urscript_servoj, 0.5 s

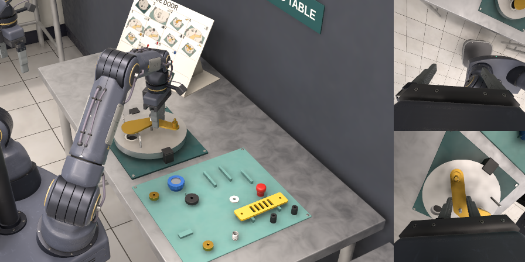R joints -36 54 -14 71 -8 66 97, 529 26 85, 0 0 -100, -92 -40 0, 33. L joints -30 -28 -13 107 -26 105 13, 219 313 309, 0 0 -100, 0 -100 0, 110. Torso joints 511. Base. Camera -436 -1137 1172, 56 57 -60, 72 -70 1
servoj([-0.6224, 0.9422, -0.2360, 1.2309, -0.1311, 1.1450, 1.6861]) # right
rq_move(178) # right
servoj([-0.5221, -0.4847, -0.2290, 1.8687, -0.4546, 1.8380, 0.2230]) # left
rq_move(0) # left
set_torso([0.511])
set_base([0.000, 0.000, 0.0000])

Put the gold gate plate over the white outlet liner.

servoj([-0.6169, 0.9520, -0.2353, 1.2367, -0.1295, 1.1305, 1.6843]) # right
rq_move(201) # right
set_base([0.000, 0.000, 0.0003])
